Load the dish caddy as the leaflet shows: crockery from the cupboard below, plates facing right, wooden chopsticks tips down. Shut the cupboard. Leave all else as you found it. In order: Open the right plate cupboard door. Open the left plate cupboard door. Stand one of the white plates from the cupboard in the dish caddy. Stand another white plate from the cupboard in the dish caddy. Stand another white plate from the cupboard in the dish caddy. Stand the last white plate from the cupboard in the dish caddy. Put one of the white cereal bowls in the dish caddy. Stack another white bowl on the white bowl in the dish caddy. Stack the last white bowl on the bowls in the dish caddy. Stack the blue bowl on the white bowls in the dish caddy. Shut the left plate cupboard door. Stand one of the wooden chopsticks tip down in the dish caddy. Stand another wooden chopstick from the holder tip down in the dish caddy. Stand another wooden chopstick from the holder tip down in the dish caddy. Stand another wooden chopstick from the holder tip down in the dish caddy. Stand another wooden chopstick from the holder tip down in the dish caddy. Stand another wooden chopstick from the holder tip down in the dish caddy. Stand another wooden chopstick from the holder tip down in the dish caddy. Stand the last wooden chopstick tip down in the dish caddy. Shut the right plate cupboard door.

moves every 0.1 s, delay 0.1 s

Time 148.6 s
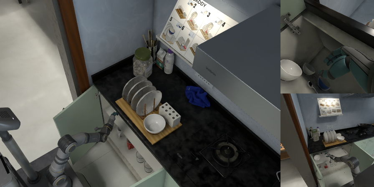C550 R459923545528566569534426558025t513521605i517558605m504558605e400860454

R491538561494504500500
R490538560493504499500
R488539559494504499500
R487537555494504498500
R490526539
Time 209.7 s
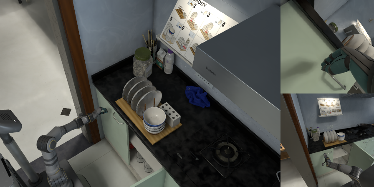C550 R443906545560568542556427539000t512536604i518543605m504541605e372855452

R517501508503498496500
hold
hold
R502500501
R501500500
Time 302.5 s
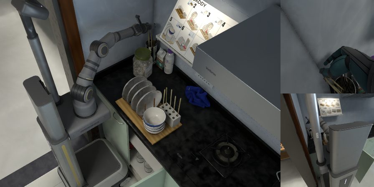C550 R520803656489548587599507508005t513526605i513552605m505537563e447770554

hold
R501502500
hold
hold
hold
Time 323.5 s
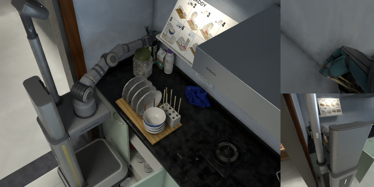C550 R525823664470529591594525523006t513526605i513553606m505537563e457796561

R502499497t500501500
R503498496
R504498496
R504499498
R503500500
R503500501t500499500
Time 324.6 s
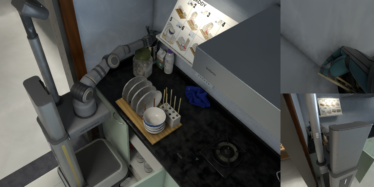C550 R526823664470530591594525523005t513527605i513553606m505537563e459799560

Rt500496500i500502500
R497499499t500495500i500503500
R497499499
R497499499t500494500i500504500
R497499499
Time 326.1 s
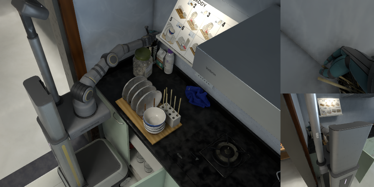C550 R525823664470529591594525523007t513525605i513554606m505537561e458796560

Rt500501500i500499500m500500501
hold
Rm500500501
hold
Rt500505500i500496500
hold
Rt500505500i500495500
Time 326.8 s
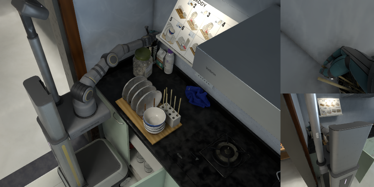C550 R525823664470529591594525523006t513526605i513553606m505537562e458796560

Rt500505500i501495500
Rt500504500i501495500
hold
Rt500504498i500495498m500500499
Rm500500497
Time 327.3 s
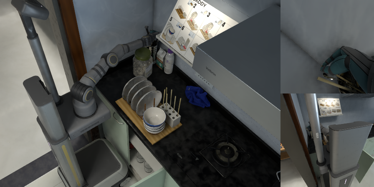C550 R525822664470529591594525523000t513532605i514547606m505537562e458796560

Rt501506498i501494498
Rm500500497
Rm500500498
Rt500502500m500500498
hold
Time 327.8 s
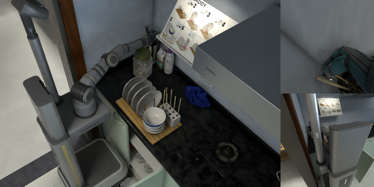C550 R525822664470529591594525523000t513536604i514543605m505537558e458796560

hold
R501499498
R501498496t500503499
hold
R500498497500500499500
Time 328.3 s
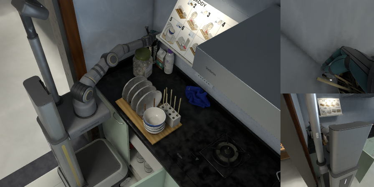C550 R525822664470529591594525523000t513535604i514544605m505537557e458796560

R500499499t501500499i500499499m500500501
Rt500495500i499505500m500500503
Rt500492500i499508500m500500505
Ri499508500
Rt500495500m500500502
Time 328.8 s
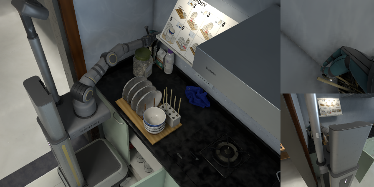C550 R525822663471530591594524523001t512530604i513549605m505537561e457795560

hold
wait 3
R499501501500500501500
R497502502
R497503504
R497502505
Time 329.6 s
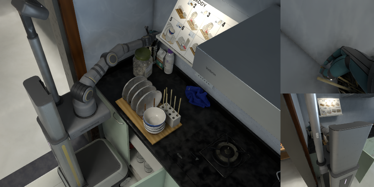C550 R525823664470530591594525523006t513526604i513552605m505537562e457795561

hold
hold
hold
hold
Rt500504500i500496500
hold
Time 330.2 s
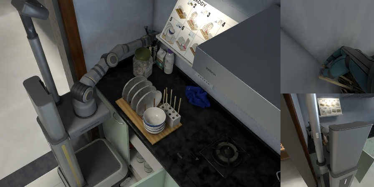C550 R524823665470530591594525523006t513526604i513552605m505537562e457797561

Rt500504500i500496500
Rt500504500i501496500
Rt500504500i500501500
Rt500504500
Rt500501499i500497499
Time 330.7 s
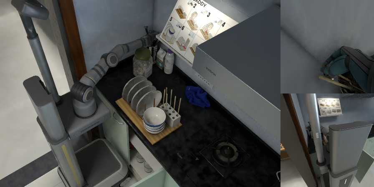C550 R524823665470530591594525523000t513531604i513549605m505537562e457797561

Rt500502499i501494499m500500498
Rm500500497
Rt500503499i500497499
Rt500504499i500497499m500500497
hold
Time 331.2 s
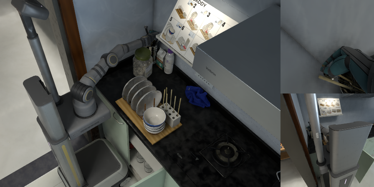C550 R524823665470530591594525523000t513532604i514547605m505537560e457797561

hold
R500491499502501500500
R499481499504502500500
R498469499506503499500
R497460498508504499500
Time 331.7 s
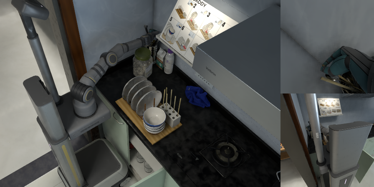C550 R524820665472527592594525522000t513532604i513547605m505537558e457795561

R497451497509504499500
R497445495511505499500e485469497
R497442494511506499500e484469496
R498442492512506499500e484471495
R499443488512506500500
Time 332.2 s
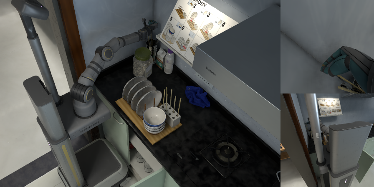C550 R523799664479514597596520518000t513532604i513547605m505537558e451783560

R499444482512506500500
R496447476511506500500
R493450470510505500500
R489454466509505500500
R487456463509504500500
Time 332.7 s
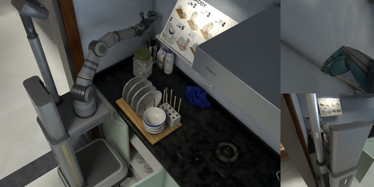C550 R521776656487498599598517513000t513532604i513547605m505537558e444769555

R486457461509504501500
R486460462508504501500
R490472473506503501500
R495485485
hold
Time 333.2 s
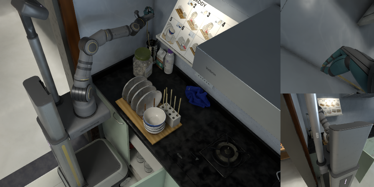C550 R516760641493487599598517510000t513532604i513547605m505537558e434755544

hold
hold
R500497476498499500500
R499496453496498499500t501503499
R496494433495496499500
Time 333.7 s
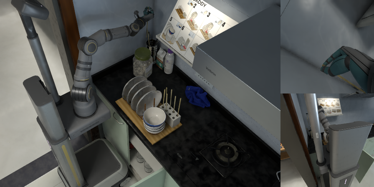C550 R516759638492488599598517510000t513532604i513547605m505537558e433753542

R493496428496494499500
R492495428498492500500
R493494428500491500500
R498492428502492499500
R503493428503493499500
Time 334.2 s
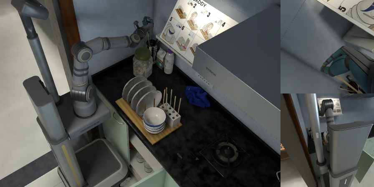C550 R513757608484491598597516518000t513532604i513547605m505537558e430744520

R510496428503496499500
R515500429502498499500
R519503430501501500500
R521505430500503500500
R522505431499505500500
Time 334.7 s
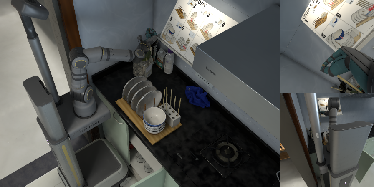C550 R518756578481488597597514521000t513532604i513547605m505537558e428742507

R521503430499507500500
R519501431499507500500
R516498430500508500500
R513498429500509501500
R511500429500510501500
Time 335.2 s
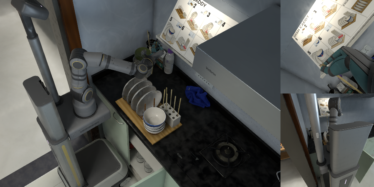C550 R526757552489489599598515513000t514532604i513547605m505537558e429742505

R509504429499511501500
R508510430499513501500
R508517432500516501500e510502509
R509524435500519500500e515503514
R514528444500521499500e522505519
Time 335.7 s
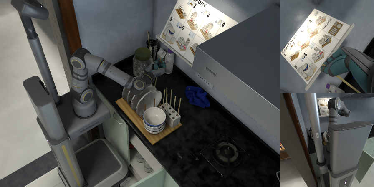C550 R530759522507489599599516495000t514532604i513547605m505537558e431743506

R521531452499523498500
R530535466499524498500
R536541478499524498500
R537548493500522499500
R532554503501520501500
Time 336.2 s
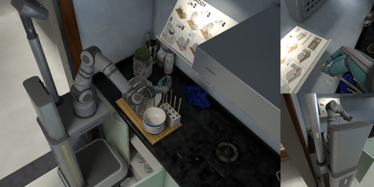C550 R540772503537489592592513464000t514533604i513547605m505537558e442746515

R521554507e529518522
R510548506501508501500e527518517
R504533503501503501500
R501517501
hold
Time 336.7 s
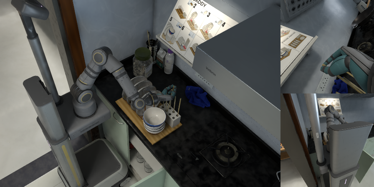C550 R549793504553489584584515448000t514533604i513547605m505537558e454753522

hold
hold
hold
hold
hold
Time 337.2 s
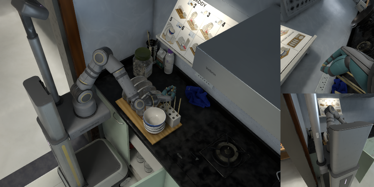C550 R549794504553489584584515448000t514533604i513547605m505537558e455753523

R501500502
hold
hold
hold
hold
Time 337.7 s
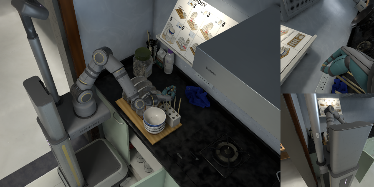C550 R549794504553489584584515448000t514533604i513547605m505537558e455753523

R501501500499500498500
R501502500498500497500
R501502500497500496500
R501503501497500496500
R501502501497500496500
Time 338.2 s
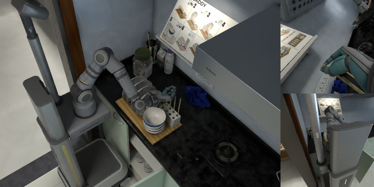C550 R549794504553489584585512448000t514533604i513547605m505537558e456754523

R501503500497500496500
hold
hold
hold
hold
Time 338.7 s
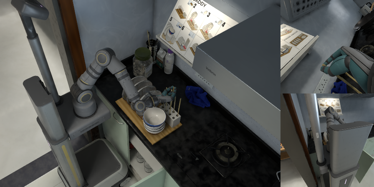C550 R549795504553489584585506448000t514533604i513547605m505537558e458756524

R501500502
R502501504
R502503504
R502505503
R501508501
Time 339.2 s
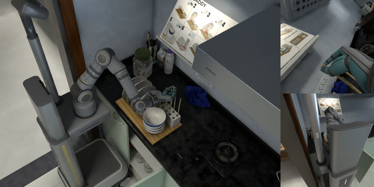C550 R550796505552489584585506448000t514533604i513547605m505537558e458756524

R500511500
R500510499
Ri500497499
Rt499500500
Rt499499501i500501501m500500505
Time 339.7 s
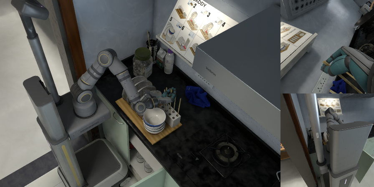C550 R550799505552489584585506448000t514534603i514545605m505537558e460758524

Rt499501501i500498501
Rt499503501
hold
Rt500505498i501494498m500500499
Rt501505498i501494498m500500497
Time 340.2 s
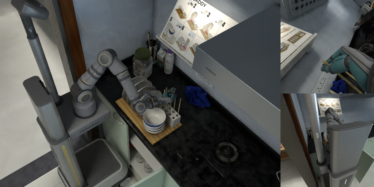C550 R550799505552489584585506448000t512534605i514544606m505537563e461758524

Ri501494498
Rt501506498i501494498m500500497
Rm500500498
Rm500500498
Rt500505498i501495498
R501500501
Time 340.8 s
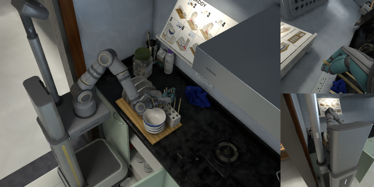C550 R550799505552489584585506448000t513535604i514543605m505537558e461758524

R503501506498497501500
R506501511496493503500t501504499
R508502514494490504500i501496499
R507501514493489504500
R505501512491488504500t500504498
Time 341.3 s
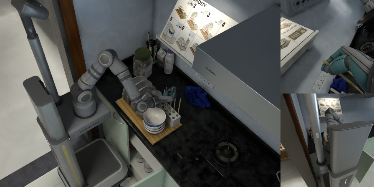C550 R551800507549492587587506452000t513534604i514543605m506537558e461758525

R502501511490488504500
R501501510489487504500
R501501509489487503500
R501500509488487503500
R500500509488488503500
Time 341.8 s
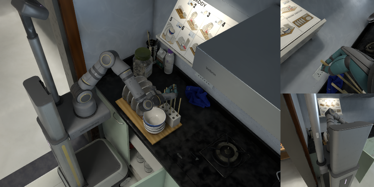C550 R552801513533507594594506467000t512534604i515543606m505537558e463760524

R499500509488488503500
R499500509488488503500t500505499i500495498
R500501509487488502500
R500501509487488502500e506507504
R499501509487488502500
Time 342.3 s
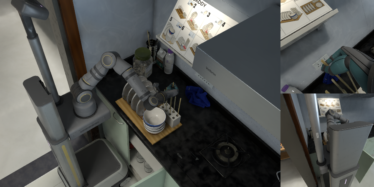C550 R551802517513526596599505485000t512534604i514543605m505537558e465762524

R499501509488489503500t501506499
R499500507491492502500
hold
Ri501494498
hold
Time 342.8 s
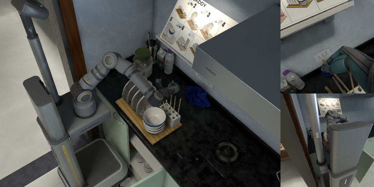C550 R550803520499541591600507498000t512535605i514543605m505537558e467764526

hold
R501500502499500500500
R501501504
R501501506497500500500
R500501506497500500500
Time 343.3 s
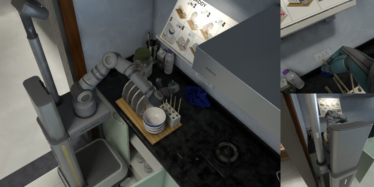C550 R550803521499542591600507498000t512535605i514544605m505537558e466764526

R500501507497500500500
R500501506497500500500
hold
hold
R500500501
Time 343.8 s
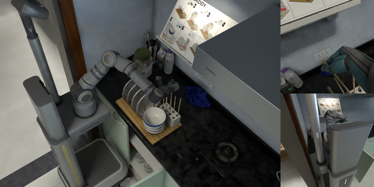C550 R550803523499546589600507497000t512535605i514544605m506537558e465763528

hold
hold
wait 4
R500500499
hold
hold
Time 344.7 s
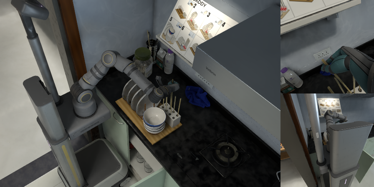C550 R550803523499546589600507497000t512535605i514544605m506537558e465763528

R500500500
hold
hold
R500500501500497500500
R500500501500495500500
R500500502500493500500
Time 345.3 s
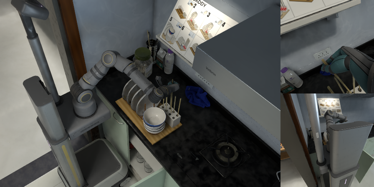C550 R550804523499546589600507498000t512535605i514544605m506537558e465763528

R500499502500493500500
R500499502501493500500
R500500502501493501500
hold
hold
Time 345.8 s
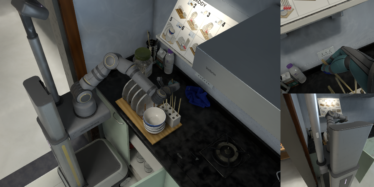C550 R550803524490545589599507508000t512535605i514544605m506537558e468765525

hold
hold
R501497496502503500500
R501495491504507500500
R501493487506510500500
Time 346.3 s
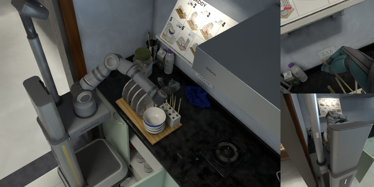C550 R550803523489544589599507509000t512535605i514544605m506537558e469766525

R500494486507511500500
R500495486508511501500
R500496486508511501500e495496501
R500497486507511501500
R499497486507511501500
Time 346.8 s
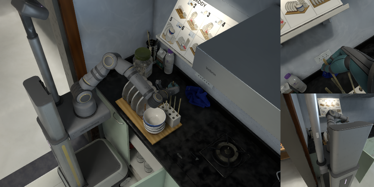C550 R550801518502535594600508495000t512535605i514544605m506537558e466763524

R499497485507511501500
R499498485507511501500
R500499485507511501500
R500500486507511500500
R500500486507511500500
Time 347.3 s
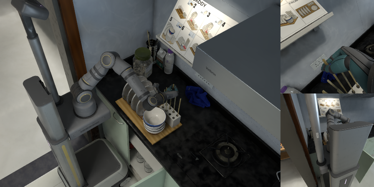C550 R550800511518525595597511479000t512535605i514544605m506537558e464761523

R499500487507511501500
R500500490505508501500
hold
hold
hold
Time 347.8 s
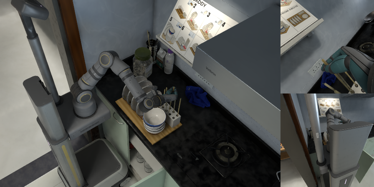C550 R551799507529518594594513468000t512535605i514544605m505537558e463759523

hold
R502501499
R504502498
R505502496
R505502496
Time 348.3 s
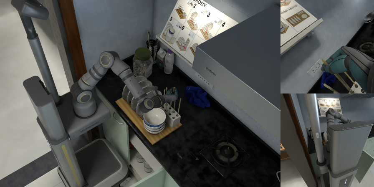C550 R551800506529518594594513468000t512535605i514544605m505537558e463759523

hold
hold
hold
hold
R500501500
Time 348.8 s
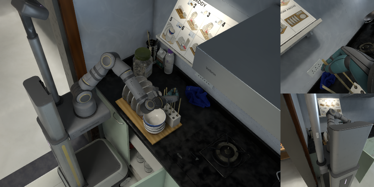C550 R552800505529518594594513468000t512535605i514544605m506537558e464760522

R499503500
R499506500
R499508500
R500509500
R500509499
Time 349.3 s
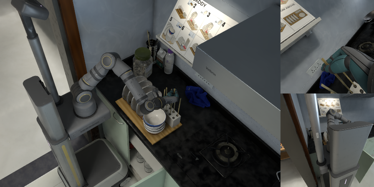C550 R552802505529518594594513468000t512535605i514543605m506537558e465761522

R501507499
hold
hold
R500500501
hold
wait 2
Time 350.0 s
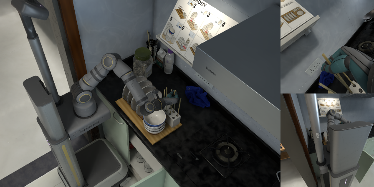C550 R552804505529518594594513468000t512535605i514543605m506537558e466762522

R500495499e500500502
R500490499t501505498i501495498e498499502
R501485499
R501485499t501504498
R501489500t501502499i501497499m500500501
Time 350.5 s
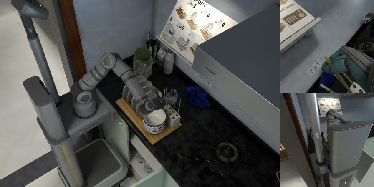C550 R552802505529518594594513468000t512535605i514544605m506537558e465761522

R500494500t500498499i500502500m500500503
R500498500t500495500i499505501m500500504
Ri499505500m500500504
hold
Rt500499500i500501500
